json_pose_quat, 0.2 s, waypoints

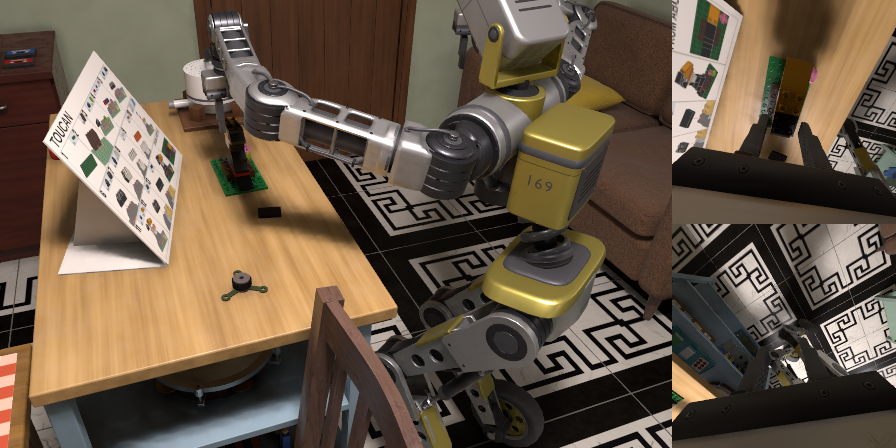R 270 -300 1026, 0 0 -100, -76 -65 0, 42. L 570 198 949, 0 0 -100, -49 -87 0, 42. Base. Camera -323 980 1509, 50 -65 -57, -78 -62 2
{"right": {"position": [0.270, -0.300, 1.026], "rotation": [0.001, -0.908, 0.420, 0.000], "gripper": 0.042}, "left": {"position": [0.570, 0.198, 0.949], "rotation": [0.000, -0.968, 0.252, 0.002], "gripper": 0.042}, "base": [0.000, 0.000, 0.000]}

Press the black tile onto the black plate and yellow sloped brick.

{"right": {"position": [0.271, -0.299, 1.026]}, "left": {"position": [0.564, 0.201, 0.967], "rotation": [0.000, -0.968, 0.252, 0.006]}}
